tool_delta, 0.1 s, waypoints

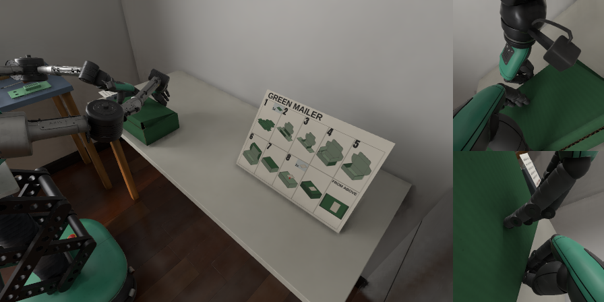R -289 608 1020, 25 93 28, -70 -3 71, 0, tips 15 44 124, 22 52 126, 5 50 125, -12 50 122, -28 53 109. L -400 570 925, 3 100 4, -66 5 -75, 90, tips 14 8 123, 20 -95 127, 4 -100 126, -13 -107 121, -28 -103 103. Base. Camera 1477, 1 66 75, 100 -1 0

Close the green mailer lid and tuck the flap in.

R500500500500500500501t501510496i498492497m500497498l500501500 L500507503497500500503t501504500i501503501m500497500r500500500l500499499 B500500500
